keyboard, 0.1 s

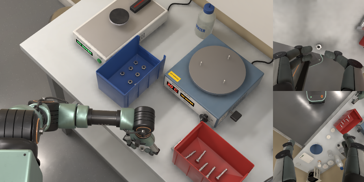R 287 1046 242, 0 100 0, -1 0 100, 126, tips 0 -75 146, 12 74 147, -12 74 147. L 57 1539 633, 0 100 0, 87 0 -49, 29, tips 0 23 129, 12 -22 131, -12 -22 131. Camera 1563, 2 87 49, 100 -3 0

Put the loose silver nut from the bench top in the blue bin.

L> f5 w1 e2
